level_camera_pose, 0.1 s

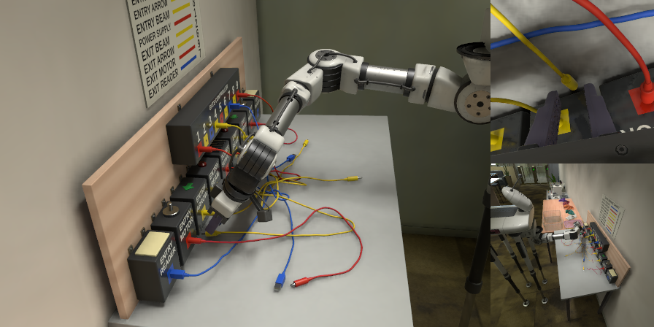R -117 602 851, -49 84 23, -43 0 -90, 28. Base. Camera 643, -4 47 88, 100 8 0
R471650463451584523457500410028 B500500500

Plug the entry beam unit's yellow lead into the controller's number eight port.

R470650463451584523457500410028
